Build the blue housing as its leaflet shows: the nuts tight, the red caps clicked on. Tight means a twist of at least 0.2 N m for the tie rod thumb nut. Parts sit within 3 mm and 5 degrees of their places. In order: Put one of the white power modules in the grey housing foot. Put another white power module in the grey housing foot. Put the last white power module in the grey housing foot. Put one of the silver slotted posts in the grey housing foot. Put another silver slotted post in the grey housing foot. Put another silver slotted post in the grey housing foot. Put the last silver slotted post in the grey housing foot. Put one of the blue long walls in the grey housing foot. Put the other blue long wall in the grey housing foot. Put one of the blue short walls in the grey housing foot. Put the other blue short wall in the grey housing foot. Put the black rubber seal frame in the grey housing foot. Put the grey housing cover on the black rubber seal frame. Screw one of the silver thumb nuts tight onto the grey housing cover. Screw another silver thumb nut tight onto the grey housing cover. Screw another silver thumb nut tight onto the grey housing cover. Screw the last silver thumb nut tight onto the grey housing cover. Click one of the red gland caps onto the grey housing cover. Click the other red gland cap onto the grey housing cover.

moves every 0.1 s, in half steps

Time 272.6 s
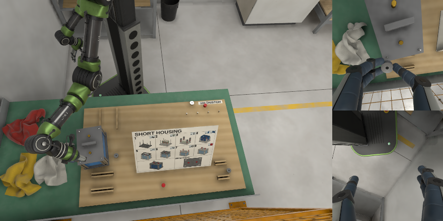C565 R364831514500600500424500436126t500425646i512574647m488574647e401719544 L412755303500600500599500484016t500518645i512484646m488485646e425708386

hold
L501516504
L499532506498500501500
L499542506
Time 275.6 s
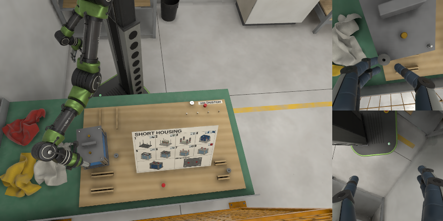C565 R364831514500600500423500436126t500425646i512574647m488574647e402719544 L413765300499600500599501484031t500524645i512473647m488478647e425706384

L514498587
L490496557i500505499
L465500518
L457498463m500503499
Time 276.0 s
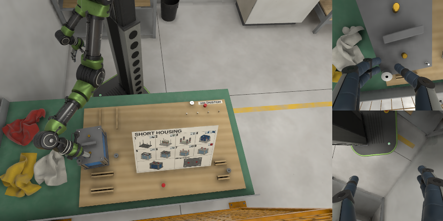C565 R365831515500600500424500436126t500425646i512574647m488574647e401719544 L411765309500600499599500484029t500524645i512478646m488477647e427712392

L469500427i500500501
L503498425
L529498443
L537498495
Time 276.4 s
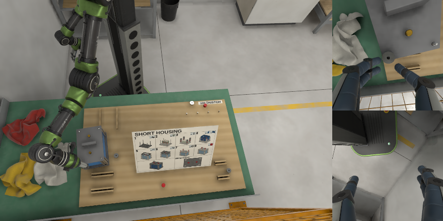C565 R364831514500600500424500436126t500425646i512574647m488574647e401719544 L412766297500600500599500484029t500524645i512478647m488478646e424704381

L528496544i500500499
L519496577
L514498587
L491498556i500505499
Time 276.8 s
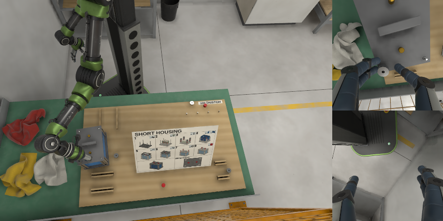C565 R364831514500600500423500436126t500425646i512574647m488574647e402719544 L414765308499600499599500484031t500524645i512477646m488474647e427711390

L465500518i500502500
L457500463
L469500427
L502498423
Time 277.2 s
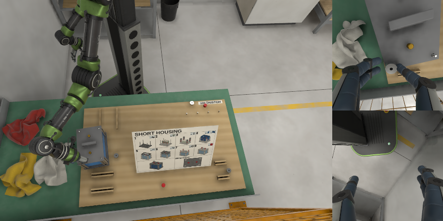C565 R364831514500600500424500436126t500425646i512574647m488574647e401719544 L409765302500600500599500485032t500527646i512478646m488478646e424708386

L527496445
L536498497
L529496546i500499500
L521496576
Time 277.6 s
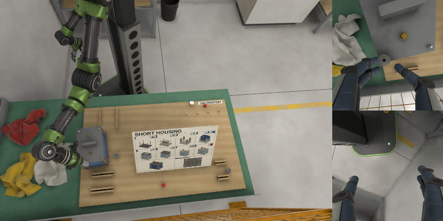C565 R364831514500600500423500436126t500425646i512574647m488574647e402719544 L413765301499600500599501484031t500524645i512473647m488478646e425706384

L515498585i500503499
L490498554i500505499
L465500518i500502500
L457500463
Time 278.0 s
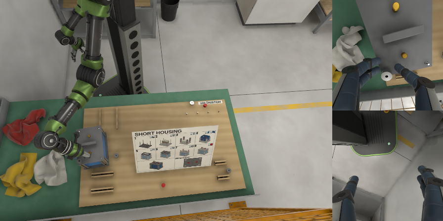C565 R365831515500600500424500436126t500425646i512574647m488574647e401719544 L411765309500600499599500484029t500524645i512478647m488477646e427712392

L470500429
L503498425
L527498445t500497500
L536498497t500498500
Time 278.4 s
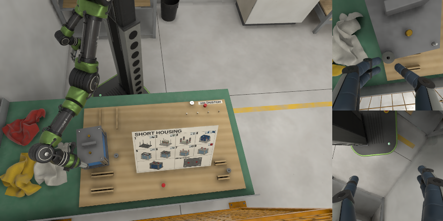C565 R364831514500600500424500436126t500425646i512574647m488574647e401719544 L412766297500600500599500484029t500524645i512478647m488478646e424704381

L528496544
L521496576
L514498584
L490498554i500505499
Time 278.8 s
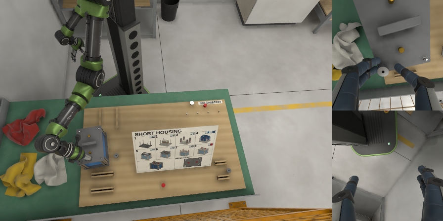C565 R364831514500600500423500436126t500425646i512574647m488574647e402719544 L414765308499600499599500484032t500524645i512477647m488473647e427711390

L465500518
L457498466i500501500
L470500429m500501500
L502498423
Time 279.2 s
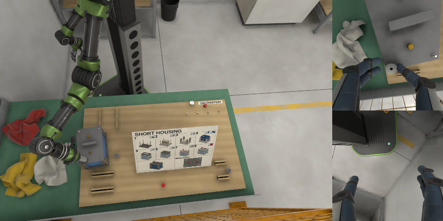C565 R364831514500600500424500436126t500425646i512574647m488574647e401719544 L409766304500600500599500485032t500527646i512478647m488478646e424708387

L528498439
L533498468
hold
Li500499500
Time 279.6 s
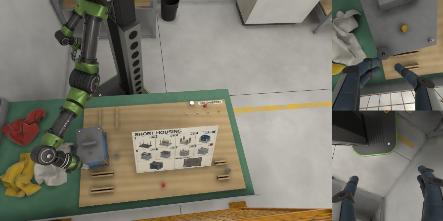C565 R364831514500600500423500436126t500425646i512574647m488574647e402719544 L413766295500600500599500484029t500524646i512478647m488478646e425703380

hold
hold
hold
hold
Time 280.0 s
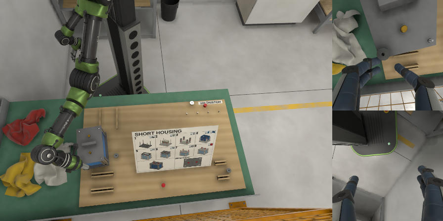C565 R364831514500600500423500436126t500425646i512574647m488574647e401719544 L413766296500600500599500484029t500524646i512477647m488478646e425703380

hold
L503498503
hold
hold
hold
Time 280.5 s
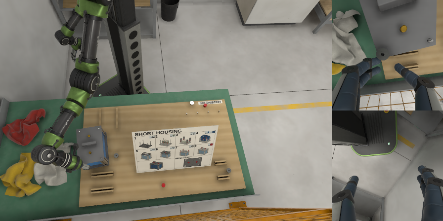C565 R364831514500600500424500436126t500425646i512574647m488574647e401719544 L413766296500600500599500484029t500524646i512477647m488478646e425703380

L504498530i500501500
L508498558
L513500582
L513500585
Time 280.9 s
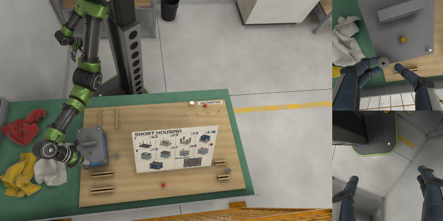C565 R364831514500600500423500436126t500425646i512574647m488574647e401719544 L414766302500600500599500484031t500524646i512473648m488478647e427709387

L491498556i500506498
L467498519i500502499
L458498464
L469500427
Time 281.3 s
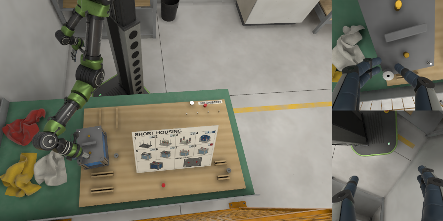C565 R365831515500600500424500436126t500425646i512574647m488574647e401719544 L410766308500600499599500484029t500524646i512478646m488477647e426711390

L502500423i500499500
L527498445
L536498497
L528496544
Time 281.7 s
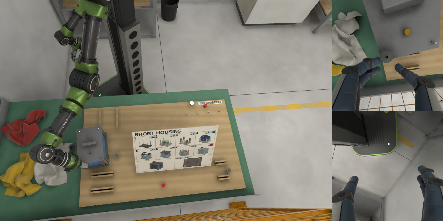C565 R364831514500600500424500436126t500425646i512574647m488574647e401719544 L412766297500600500599500484029t500524646i512477646m488478647e425704381

L521496576
L514498584i500504500
L490498554i500506499
L465500518i500502500
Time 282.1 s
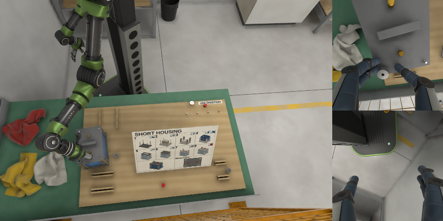C565 R364831514500600500423500436126t500425646i512574647m488574647e402719544 L414766309499600499599500484031t500524646i512477647m488475647e428712392

L458498464
L470500429
L502498423
L527498445
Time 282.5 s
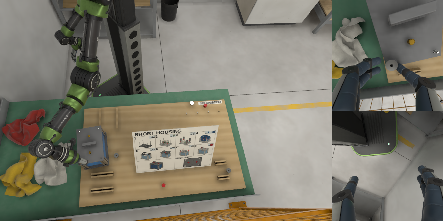C565 R364831514500600500424500436126t500425646i512574647m488574647e401719544 L409766300500600500599500485031t500525646i512478647m488478647e424705383

L536498497
L528496544
L521496576
L515498585
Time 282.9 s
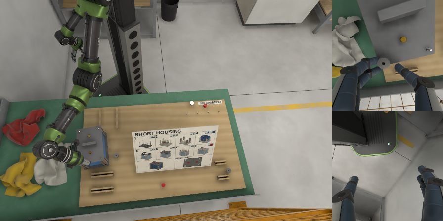C565 R364831514500600500423500436126t500425646i512574647m488574647e402719544 L414766302499600500599501484031t500524646i512473648m488477647e426709387

L491498556i500506499
L465500518i500502500
L457500463
L469500427i500499500
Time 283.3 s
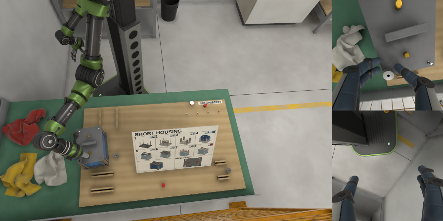C565 R365831515500600500424500436126t500425646i512574647m488574647e401719544 L410766307500600499599500484029t500524646i512478647m488477647e426710390

L502498423
L527496445
L537498498
L529496546
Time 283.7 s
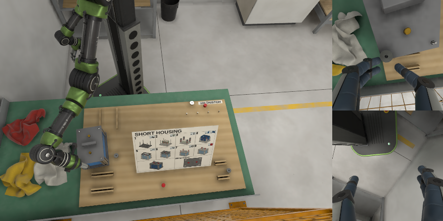C565 R364831514500600500424500436126t500425646i512574647m488574647e401719544 L412766297500600500599500484029t500524646i512477647m488478647e425704381

L521496576
L514498584i500505499
L490498554
L465500518
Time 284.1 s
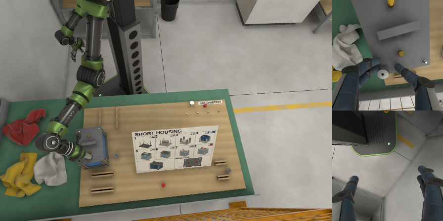C565 R364831514500600500423500436126t500425646i512574647m488574647e402719544 L414766309499600499599500484031t500524646i512477647m488475647e428712392

L457500466i500501500
L470500429i500499500
L502498423
L529496443
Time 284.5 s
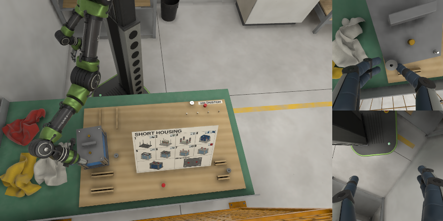C565 R364831514500600500424500436126t500425646i512574647m488574647e401719544 L409766300500600500599500485031t500525646i512477647m488478647e424705383

L536498497
L528496544
L519498577i500501500
L514498584
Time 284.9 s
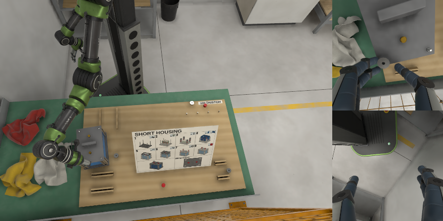C565 R364831514500600500423500436126t500425646i512574647m488574647e402719544 L414766302499600500599500484031t500524646i512473647m488477647e426709387

L490498554i500506499
L465500518i500502500
L458500464
L470500429
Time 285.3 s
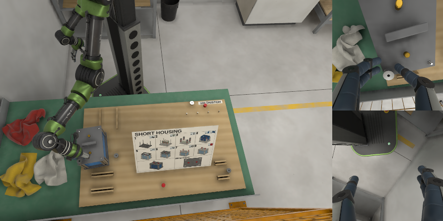C565 R364831515500600500424500436126t500425646i512574647m488574647e401719544 L410766307500600500599500484029t500524646i512478647m488477647e426710390

L502498423
L528496439
L533498468
L522496490
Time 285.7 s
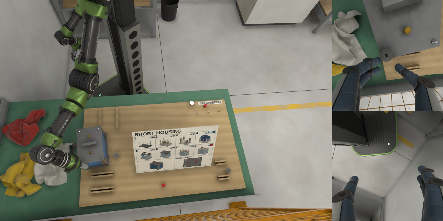C565 R364831514500600500424500436126t500425646i512574647m488574647e401719544 L412766296500600500599500484029t500524646i512478647m488478647e424703380

hold
hold
hold
L502498532i500500499
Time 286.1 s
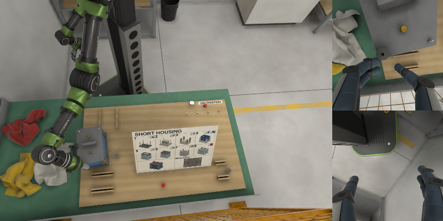C565 R364831514500600500423500436126t500425646i512574647m488574647e402719544 L413766296500600500599500484029t500524646i512478647m488478647e425703380

L507498559
L513498582
L515498585
L491496556i500505499
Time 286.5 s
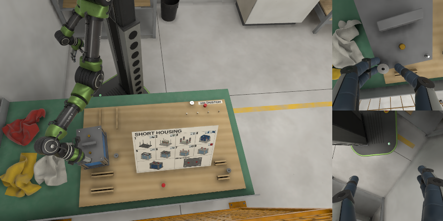C565 R364831514500600500423500436126t500425646i512574647m488574647e402719544 L414766306499600499599500484032t500524646i512476646m488473648e427711390

L467498519i500502500
L455498464
L469500427
L502500423
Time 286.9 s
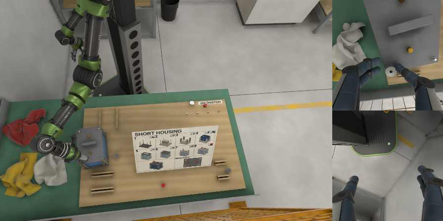C565 R364831515500600500424500436126t500425646i512574647m488574647e401719544 L410766306500600500599500484030t500524646i512478646m488477647e424708386

L529498443
L537498495
L530494543
L521496576
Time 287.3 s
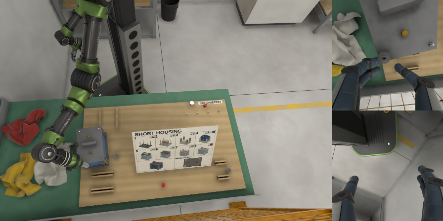C565 R364831514500600500423500436126t500425646i512574647m488574647e402719544 L413766299499600500599501484031t500524646i512474647m488478647e425706384

L514498587
L490498557
L467500519
L457498463
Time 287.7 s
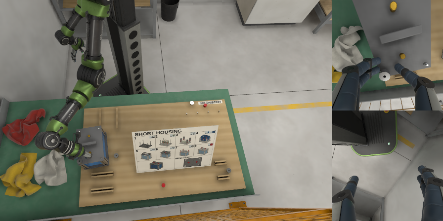C565 R364831515500600500424500436126t500425646i512574647m488574647e402719544 L412766309500600499599500484029t500524646i512478647m488477647e427712392

L469500427
L502500423
L529496443
L537498498
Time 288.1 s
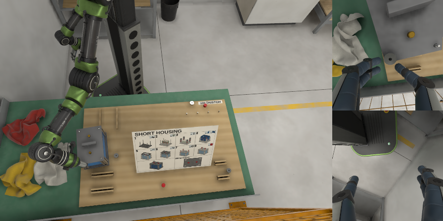C565 R364831514500600500424500436126t500425646i512574647m488574647e401719544 L411766297500600500599500485029t500524646i512478647m488478647e424704381

L528496544
L519496577
L514496584
L490498557i500505499
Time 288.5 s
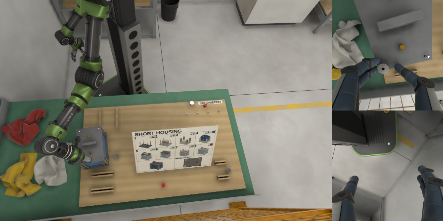C565 R364831514500600500423500436126t500425646i512574647m488574647e402719544 L414766306499600499599501484032t500524646i512476647m488472648e427711390

L467500519i500502500
L458500464i500501500
L469500427i500499500
L502498423i500499500
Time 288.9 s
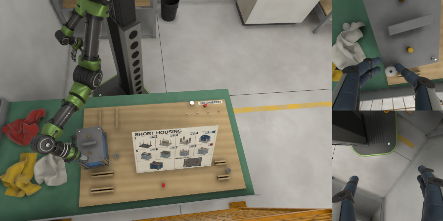C565 R364831514500600500424500436126t500425646i512574647m488574647e401719544 L410766304500600500599500485032t500527646i512478647m488477647e424708386

L527496442
L537498495
L528496544
L520496579
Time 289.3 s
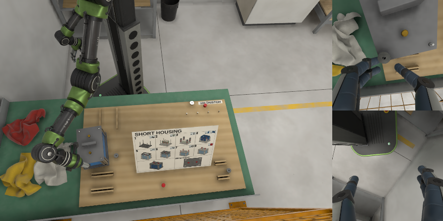C565 R364831514500600500423500436126t500425646i512574647m488574647e402719544 L413766299499600500599501484031t500524646i512473647m488478647e425706383

L514498584i500505499
L490498557i500506499
L467500519i500502500
L457498466
